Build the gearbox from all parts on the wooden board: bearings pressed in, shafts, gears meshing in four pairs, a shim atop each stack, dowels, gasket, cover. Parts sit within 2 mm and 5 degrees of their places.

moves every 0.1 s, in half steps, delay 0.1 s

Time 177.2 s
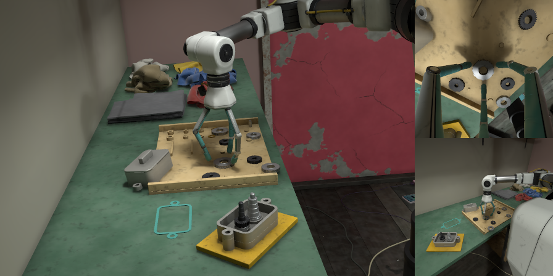C522 R500640576500600500600500510068t500459699i535520700m465520700e559556641

R500524496
R501520498e502504501
hold
hold
hold
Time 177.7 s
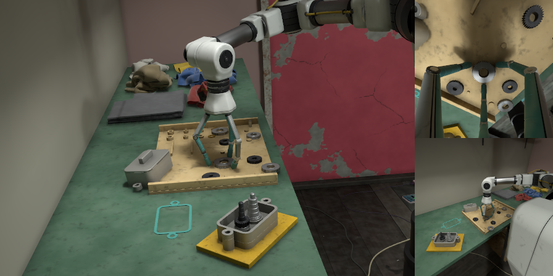C522 R500644576500600500600500510068t500459699i535520700m465520700e559557641

hold
Rt500505500i495497500m504497500
hold
Rt500505500
Rt500505500i495497500m505498500
Rt500505500i495497500m505498500
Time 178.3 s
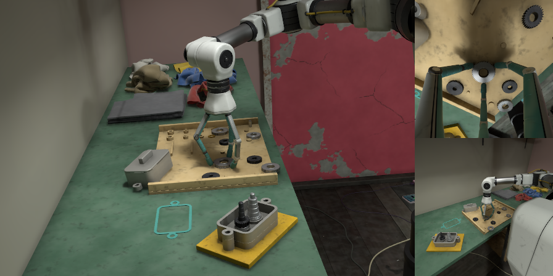C522 R500644576500600500600500510060t500465699i532518700m468518700e559557641

Rt500505500m505498500
Rt500499500i495497500m505497500
Rt500502499i496498499m504498499
Rt500507499i491495498m509495498
Rt500512497i486492496m513492496
R502494497t500512497i486492496m514492496
R502482494i486491496
R505464477
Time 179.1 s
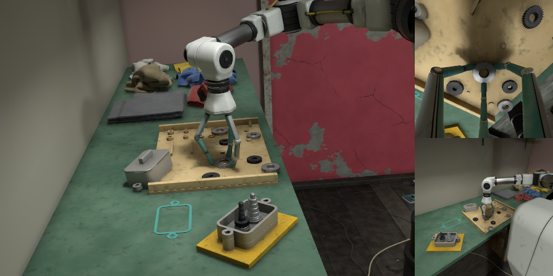C522 R500644576500600500600500510051t500469699i528516699m471517699e559557641

R510448447t500510498
R517440414
R519438387500498500500
R522440372
R523444366
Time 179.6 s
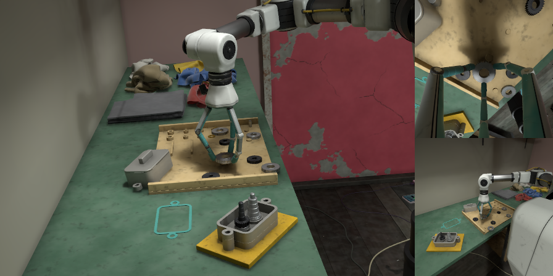C522 R502634562500600500599500510051t500469699i528516699m471517699e551554633

R525450362500498500500e436478417
R524452361
R525456360
R525458360
R525460360498498499500
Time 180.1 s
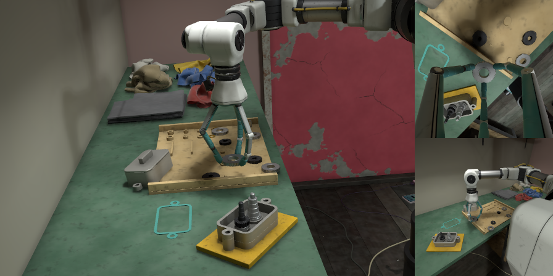C522 R506624534500600500599500511051t500469699i528516699m471517699e537549614

R526464361
R527468359
R526472358499498502500
R523480366
R521494383
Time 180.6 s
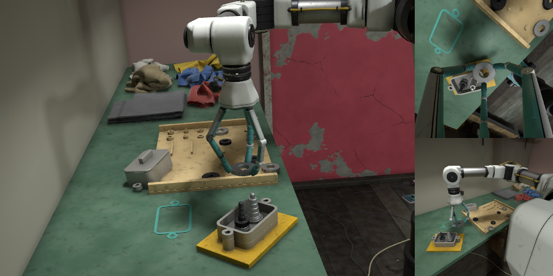C522 R511618505500600500599500513051t500469699i528516699m471517699e528547589

R517508414
R510520450
R506520480
R503512495
hold
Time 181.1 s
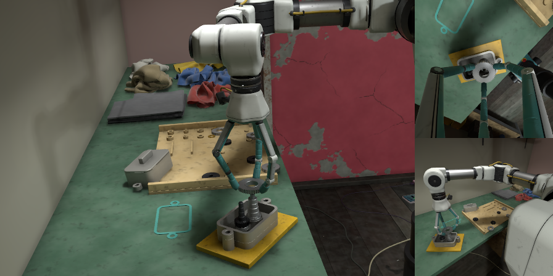C522 R513621491500600500599500513051t500469699i528516699m471517699e527548579

R503498499500498500500
hold
hold
R502514497
R502530497
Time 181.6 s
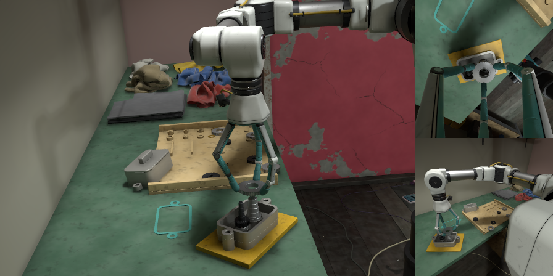C522 R513621491500600500599500514051t500469699i528516699m471517699e527549579

R502548497502498501500
R501552498
R501548498502496501500
R501536498
R501528498
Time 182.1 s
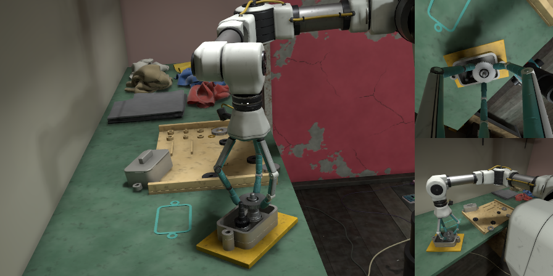C522 R513630491500600501599500515051t500469699i528516699m471517699e527554578

R501522498
R501514498
hold
Ri486490496m513491497
hold
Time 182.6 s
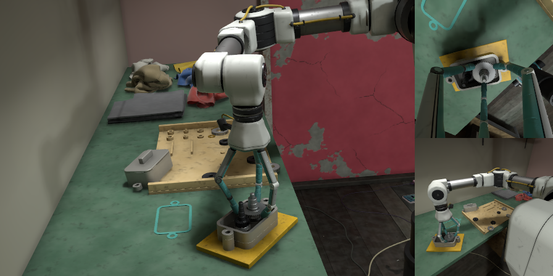C522 R513634491500600501599500516051t500469699i528516699m471517699e527555578

hold
Rt500505499i493495498m507496498
Rt500501500i500501500m500501500
Rt500499500i501501500m499501500
Rt500498500i501501500m498501500
R504498498t500498500i502501500m498501500
R504492498t500497500i503502500m497502500
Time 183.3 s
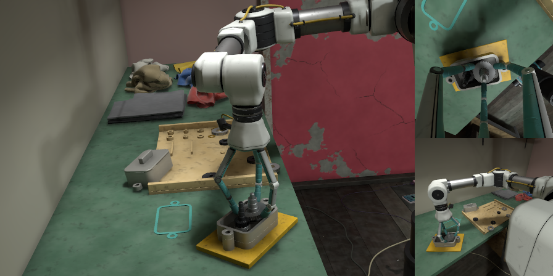C522 R513634491500600501599500516055t500466699i529517699m470517699e527555578

R503480499
R502462501i503502500m497502500
R499438516501498498500t500499500m499500500
R498420537501496498500t500499500
R494418570500494500500
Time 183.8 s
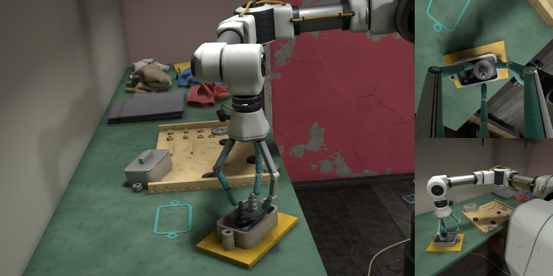C522 R513626493500600501599500517061t500464699i532519699m467519699e527551580

R493426597500494500500t500499501m500500501
R491446620500494500500
R489464630500494500500
R489482635501494498500e540486620
R490492636501494498500e548494620
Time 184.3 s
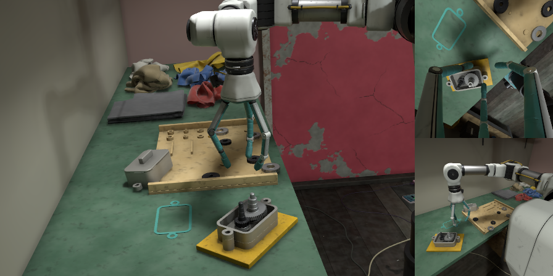C522 R510615517500600500598500521062t500463700i532519699m467519700e532546603

R490500636503494499500
R490506636502494501500
R487510636502494501500
R489514635500494500500
R489518635501494498500
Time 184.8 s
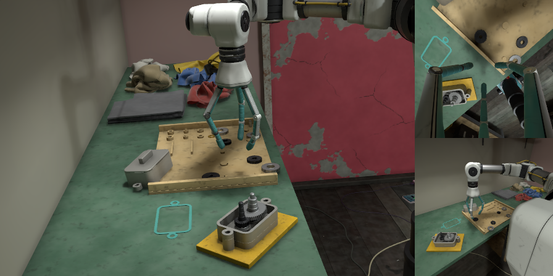C522 R508617546499600500597501525062t500463700i532519699m467519700e545546626

R489522635501494498500
R489526635503494499500
R489528635502494501500
R490530633502494501500e580510572
R490532633500494500500e578508563
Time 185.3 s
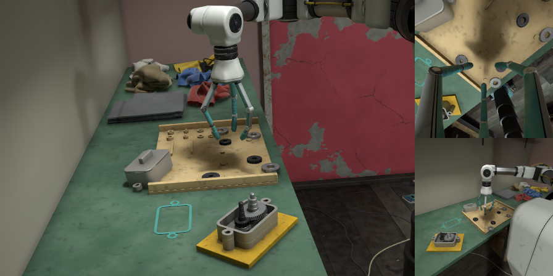C522 R506622574500600500596500529062t500463700i532519699m467519700e561550643

R491536631500494500500
R491538631500494500500
R490544628502494501500
R489546626502494501500
R490548610
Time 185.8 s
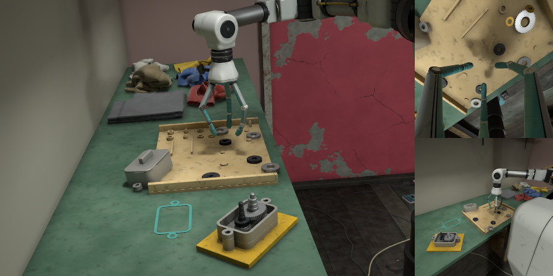C522 R504631601500600500594500534062t500463700i532519699m467519700e575552653

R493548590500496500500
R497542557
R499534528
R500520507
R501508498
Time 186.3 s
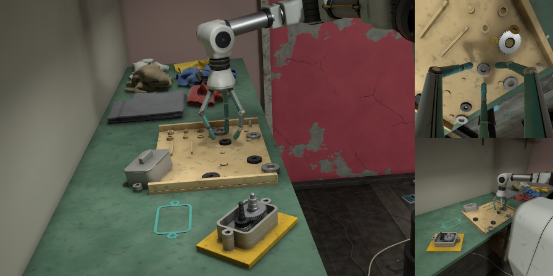C522 R503640614501600499594500535062t500463700i532519699m467519700e580555656

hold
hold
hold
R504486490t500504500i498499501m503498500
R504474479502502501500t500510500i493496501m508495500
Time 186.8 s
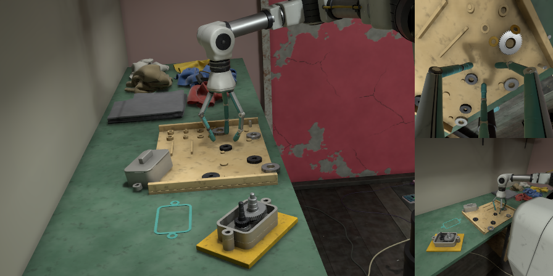C522 R503640614500600500594500535060t500464700i532519699m468518700e580555656

R507462448502508501500t500513500i490494500m511494500
R509458418500514500500t500506500i489494500m510494500e471484486
R513458390500520500500t500505500i495497500m505497500
R513460374500522500500t500503499i498499499m502499499
R514464365500524500500t500508498i494496498m507496498
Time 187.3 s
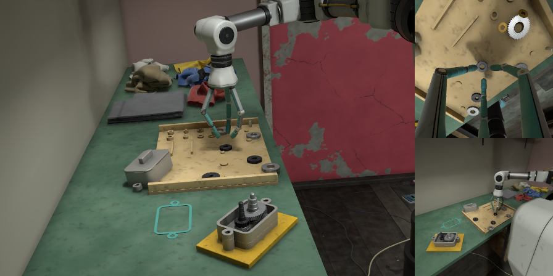C522 R504633597500600500597500526034t500477700i521512700m479512700e573552652

R515466363500524500500t500501500i499499500m501500500
R516470361500524500500
R515472360500524500500
R516474361498524499500
R516476361498524499500e427492428
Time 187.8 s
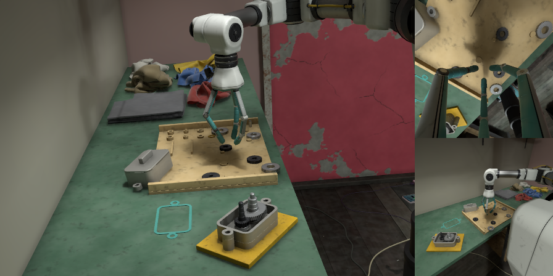C522 R506627569500600500600500509031t500478700i519511700m481511700e558551641

R516478361498524499500
R517478360500524500500
R517480360500526500500
R515480360500526500500
R515480360500524500500
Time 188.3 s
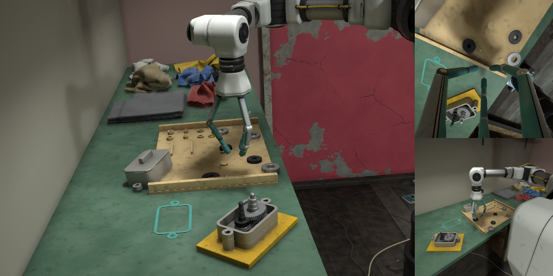C522 R509623541500600500600500491031t500478700i519511700m481511700e542550622

R515482360500524500500
R515484360499524502500
R516488361499524502500e454492386
R517490360499524502500e460492383
R516494361500524500500e467494380
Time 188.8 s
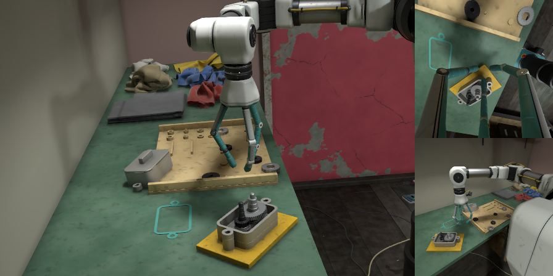C522 R511620512500600501596500474031t500478700i519511700m481511700e531548598

R515502370498522499500
R514512388498520499500
R510532424
R505546458499506502500
R503550483
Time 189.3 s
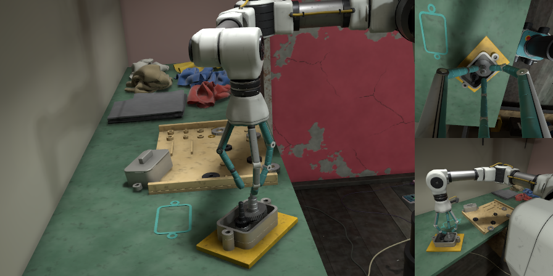C522 R513625491501600500593499462031t500478700i519511700m481511700e527550579

R502540497
R503524499
hold
hold
hold
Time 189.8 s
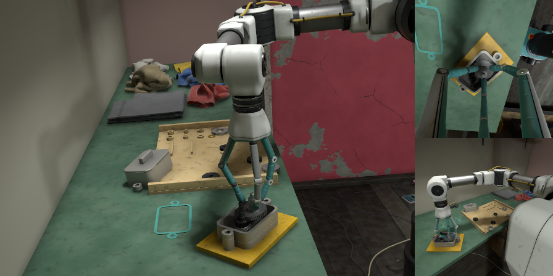C522 R513630491500600500593500462031t500478700i519511700m481511700e527553579

hold
R501504498
R501508498
R502512497
R502512497
R502514497
R501514498
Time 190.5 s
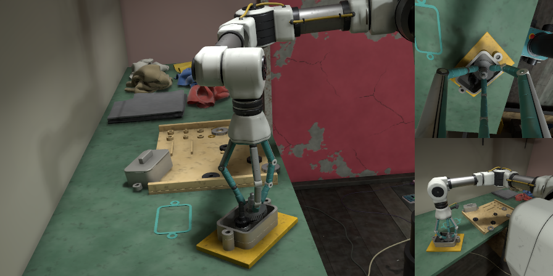C522 R513632491500600500593500462031t500478700i519511700m481511700e527554579

R501514498
hold
hold
R503488499t500498500i501501500m498501500
R503470499t500492500i507504500m493504500
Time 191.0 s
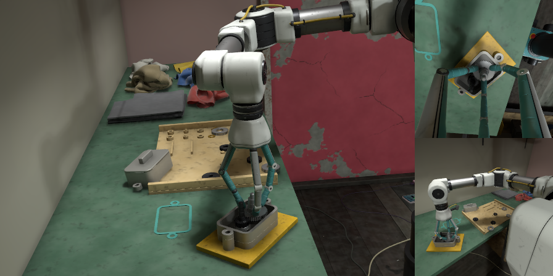C522 R513633491500600500593500462032t500478700i520511699m481511699e527555579

R501438506500496500500t500492500m492504500
R500416519500492500500t500495500i505503500m495502500
R496418552500490500500i501501500m499500500
R492436587500486500500
R489462618500486500500
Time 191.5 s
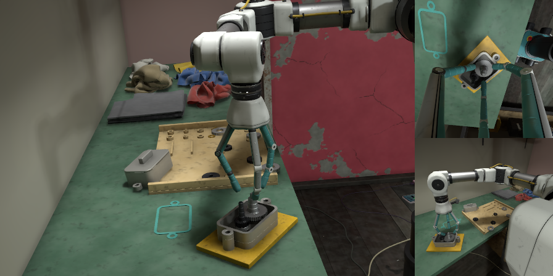C522 R513621496500600500594500466047t500470700i526515699m474515700e528548586

R487482634500484500500
R488498639501484498500
R487506641503484499500
R487510641503484499500
R487512641502484501500
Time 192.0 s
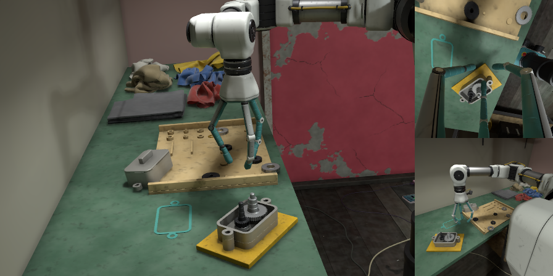C522 R510618524500600499597500477047t500470700i526515699m474515700e536548612

R487516641500482500500
R488518639501482498500
R488520639501482498500e573506598
R486520638503484499500
R485520640502484501500
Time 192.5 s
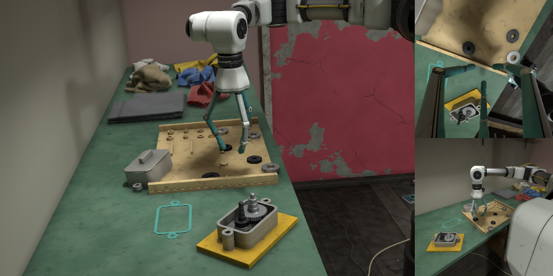C522 R507622553500600499599499489047t500470700i526515699m474515700e551550634

R485522640502484501500
R487524641502484501500
R488528639502484501500
R487530636500484500500
R489536630500484500500
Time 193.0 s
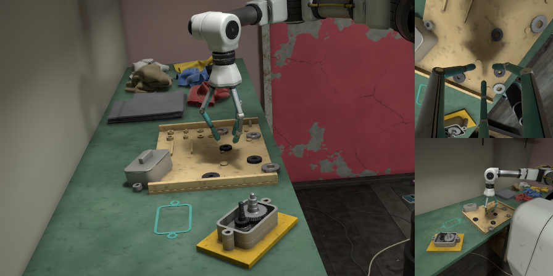C522 R504628583500600500600500501047t500470700i526515699m474515700e567552648

R490544610502486501500e554510534
R493554583502488501500e539508524
R496550547e521512511
R499542521e508512505
Re505508503
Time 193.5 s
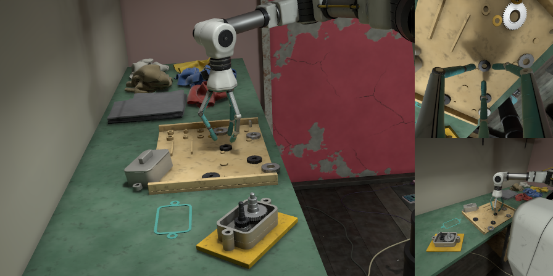C522 R503638602500600500600500510047t500470700i526515699m474515700e575554653

R503510499
hold
hold
R502498497
hold
R500504496
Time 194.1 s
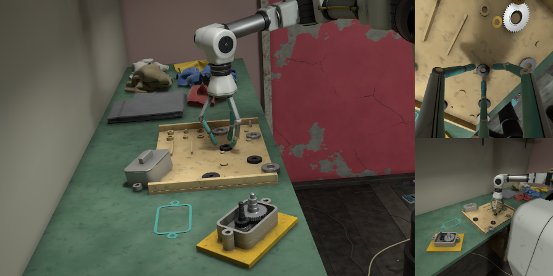C522 R503640602500600500600500510047t500470700i526515699m474515700e575555653

R499514497
R499520497
R501520498
R501514498
hold
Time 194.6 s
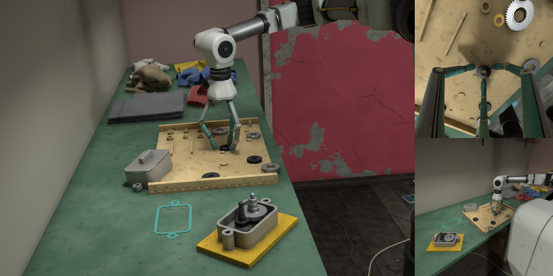C522 R502644602500600500600500510047t500470700i526515699m474515700e574556653

hold
hold
Rt500505500i496497500m504498500
hold
Rt500505500m504498500
Rt500505500i496498500m504498500
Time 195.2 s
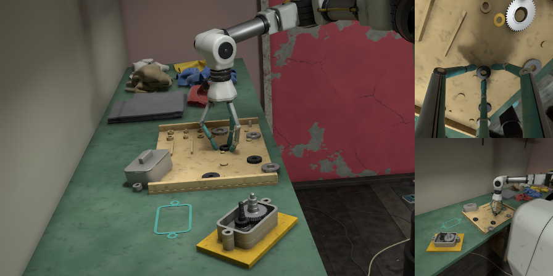C522 R502644602500600500600500510039t500475700i523513699m477513699e574556652

Rt500505500i496498500m504498500
Rt500505500i496498500m504498500
Rt500505500i496498500m504498500
Rt500501500i496498500m500499500
Rt500503499i497498499m503498499
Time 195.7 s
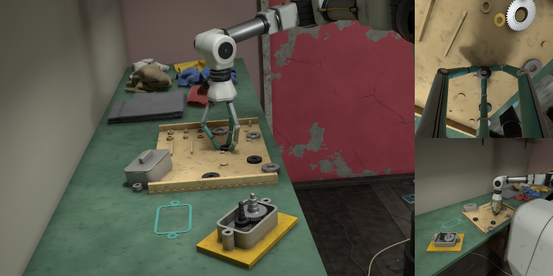C522 R502644602500600500600500510031t500479700i519511700m480512700e574556652

Rt500507497i492495497m509494497
Rt500512496i487493495m514492495
Rt500512496i487492495m515491495
R502494497t500511497
R502482494i488492496m514492496
R502468475500496500500
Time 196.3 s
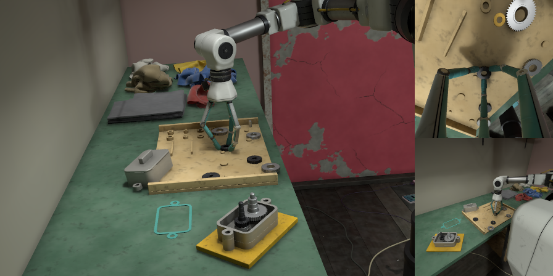C522 R502644602500600500600500510028t500481699i518510699m481512699e574556652

R504454446500490500500m514491495
R504448411500482500500
R507450384500476500500
R508454370500474500500
R510456364500472500500
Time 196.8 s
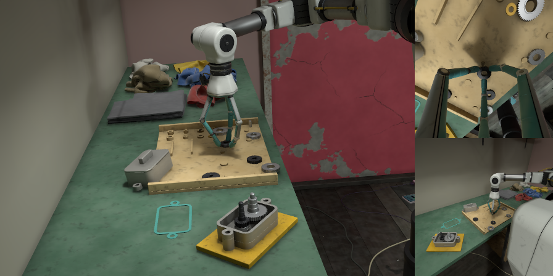C522 R503635585500600500598500521028t500481699i518510699m481512699e566554647

R509458362500472500500
R509462362500472500500e427486433
R507466361500474500500i487494496m513490496
R507466361500474500500
R507468361500474500500
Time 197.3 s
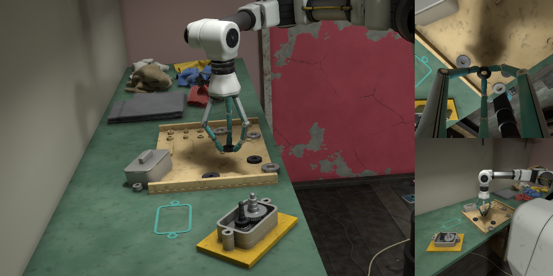C522 R504628560500600500592500538028t500481699i517511699m481512699e550551632

R510468360500472500500
R510470360500472500500t500510497i488492496m515491495
R510470360500472500500
R508472359497472501500
R508474359497472501500
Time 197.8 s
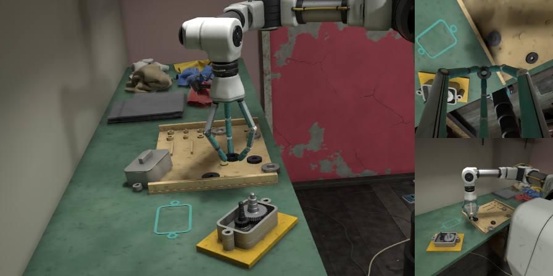C522 R505622531500600500583499556028t500481699i517511699m481512699e536550611

R508476359499472502500
R508478359499472502500e462484379
R508482359500472500500
R510484360500472500500
R509492369499476502500
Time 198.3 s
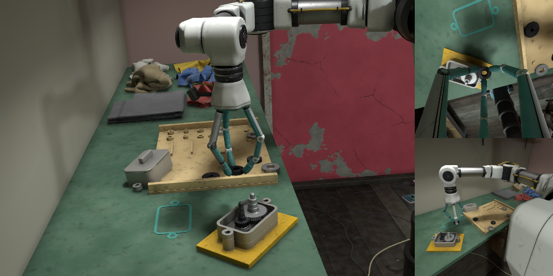C522 R506618502501600500570500571028t500481699i517511699m481512699e527547585

R508500382499478502500
R507510410499484502500
R505520447
R503520476
hold
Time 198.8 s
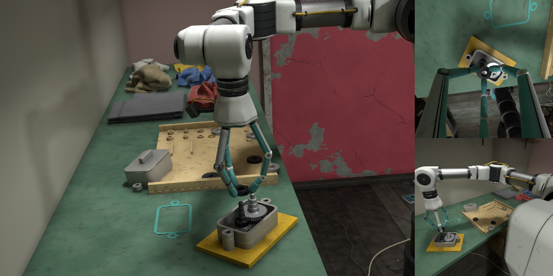C522 R507620482500600500560499580028t500481699i517511699m481512699e526548569

R501504498
hold
hold
R499502497499500497500
R499508497
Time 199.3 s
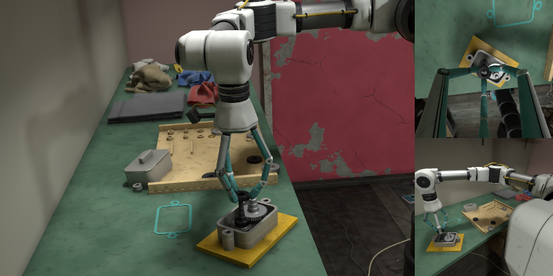C522 R506621482501600500560500580028t500481699i517511699m481512699e526549569

R499526497
R499542497
R501552498
R501550498
R501542498500500500500
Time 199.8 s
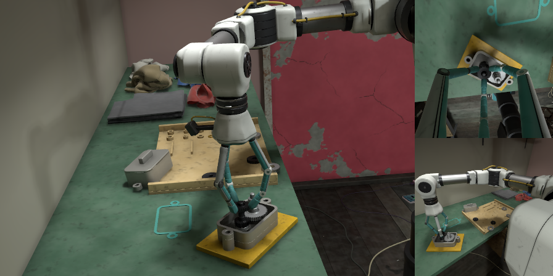C522 R506629482502600499561499580028t500481699i517511699m481512699e526553569

R501532498
R503518499
hold
hold
hold
Rt500505499i494496498m508495498
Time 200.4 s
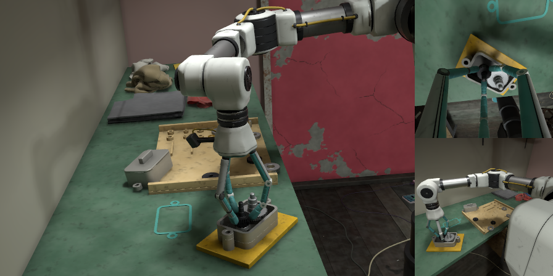C522 R506633482502600499561500580030t500480699i518511699m480512700e526555569

R501500498500502500500t500501500i499500500m500500501
Rt500499500i501501500m499500500
R501500498500500500500t500498500i501501500m499501500
R502498497t500498500i502501500m498501499
R501490498t500497500i502501500
R501474498t500491500i507504500m493504500
R501456506500502500500t500486500i512507500m489506500
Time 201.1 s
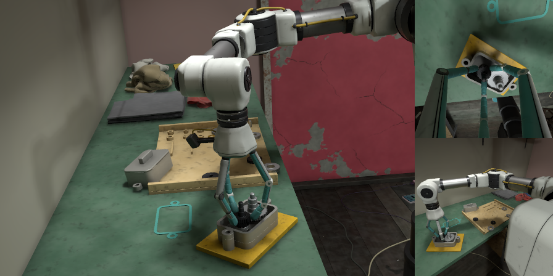C522 R506632482502600499561500579039t500475699i522513699m477514699e526555569

R500434526500508500500t500487500i512506500
R499420551502514501500
R496420585502520501500t500497500
R495434610501524498500
R495452629501526498500
